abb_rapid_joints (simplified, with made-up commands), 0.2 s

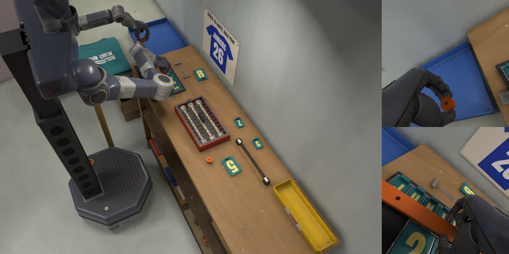R joints -8 63 -90 76 27 -82 90, 471 123 38, 0 0 -100, 100 -1 0, 13, tips 17 27 107, 17 66 108, 6 45 63, -10 43 56, -22 42 51. L joints 87 55 -89 104 38 -66 31, 470 384 80, 0 0 -100, -97 -24 0, 20, tips 15 -28 124, 23 -63 125, 6 -63 125, -10 -43 56, -22 -42 51. Torso joints 634. Base. Camera 45 -1088 1243, 27 54 -80, 90 -45 0
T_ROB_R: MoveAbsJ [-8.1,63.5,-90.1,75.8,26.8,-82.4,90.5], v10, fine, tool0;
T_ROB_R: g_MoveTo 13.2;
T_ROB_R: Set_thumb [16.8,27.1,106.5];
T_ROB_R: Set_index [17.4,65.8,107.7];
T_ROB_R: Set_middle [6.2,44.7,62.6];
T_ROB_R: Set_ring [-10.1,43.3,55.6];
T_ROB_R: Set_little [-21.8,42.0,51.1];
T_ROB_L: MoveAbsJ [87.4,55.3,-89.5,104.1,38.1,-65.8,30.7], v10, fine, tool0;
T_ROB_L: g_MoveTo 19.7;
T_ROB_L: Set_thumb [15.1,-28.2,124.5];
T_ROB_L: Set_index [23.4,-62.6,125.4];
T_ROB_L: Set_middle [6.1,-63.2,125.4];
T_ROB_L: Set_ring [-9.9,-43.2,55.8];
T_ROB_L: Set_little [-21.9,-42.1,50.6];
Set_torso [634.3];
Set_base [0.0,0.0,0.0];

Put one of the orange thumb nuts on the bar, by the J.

T_ROB_R: MoveAbsJ [-7.1,62.8,-89.7,76.3,26.8,-81.4,90.9], v20, fine, tool0;
T_ROB_R: g_MoveTo 0.0;
T_ROB_R: Set_thumb [16.8,33.9,103.6];
T_ROB_R: Set_index [18.5,57.6,104.1];
T_ROB_R: Set_middle [6.2,44.8,62.5];
T_ROB_R: Set_ring [-10.2,43.6,55.4];
T_ROB_R: Set_little [-21.4,41.8,51.3];
T_ROB_L: g_MoveTo 4.7;
T_ROB_L: Set_thumb [15.7,-42.2,120.6];
T_ROB_L: Set_index [22.9,-56.1,123.6];
T_ROB_L: Set_middle [6.3,-56.8,123.2];
T_ROB_L: Set_ring [-10.0,-43.4,55.6];
T_ROB_L: Set_little [-21.2,-41.3,51.4];
Set_base [0.0,0.1,0.0];
